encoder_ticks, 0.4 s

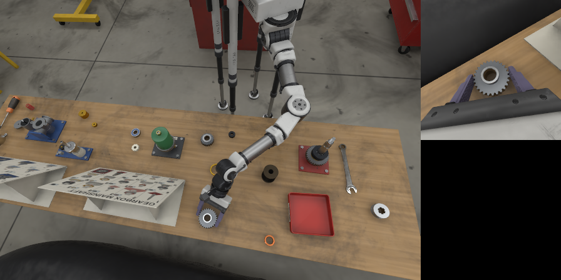R joints 7 82 87 67 126 46 -37, 839 -540 821, 51 -57 -64, -75 -66 -1, 75. Torso joints 539. Base. Camera 943 -468 1715, -43 5 -90, 32 94 -10
2123,2983,3040,2815,3483,2568,1629,75,539,0,0,2048

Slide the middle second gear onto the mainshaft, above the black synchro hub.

2040,3050,3022,2943,3450,2645,1587,65,533,0,0,2048
